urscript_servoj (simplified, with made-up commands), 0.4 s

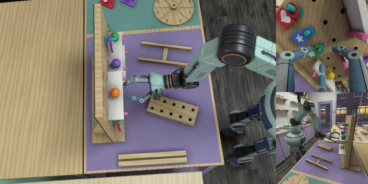R joints 16 49 113 -19 -73 66, 653 -121 194, 99 3 -11, 8 -86 50, 64, tips 0 -41 147, 34 20 147, -35 20 147. Torso joints 302. Base. Camera 573 342 1368, 3 -35 -94, -100 6 -6
servoj([0.2874, 0.8634, 1.9673, -0.3289, -1.2696, 1.1444])
rq_move(140)
set_thumb([0.000, -0.041, 0.147])
set_index([0.034, 0.020, 0.147])
set_middle([-0.035, 0.020, 0.147])
set_torso([0.302])
set_base([0.000, 0.000, 0.0000])

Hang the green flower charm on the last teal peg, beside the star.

servoj([0.5071, 0.5758, 2.1501, -0.8102, -1.1123, 1.3159])
rq_move(122)
set_thumb([0.000, -0.045, 0.147])
set_index([0.039, 0.023, 0.147])
set_middle([-0.039, 0.023, 0.147])
set_base([0.000, 0.000, 0.0001])
